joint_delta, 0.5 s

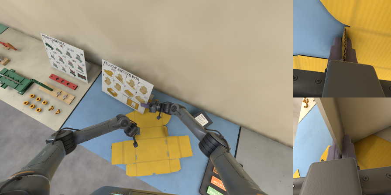R joints 33 11 -65 42 -30 30 45, 487 64 91, 19 92 -35, 78 -36 -51, 7. L joints 24 27 -74 86 -58 -52 136, 274 105 18, -2 0 -100, 20 -98 0, 6. Torso joints 716. Base. Camera 216 6 944, 36 4 -93, 10 -99 0

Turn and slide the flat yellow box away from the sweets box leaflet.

R506493510470512510503493 L527495483480517515470494 B500500500
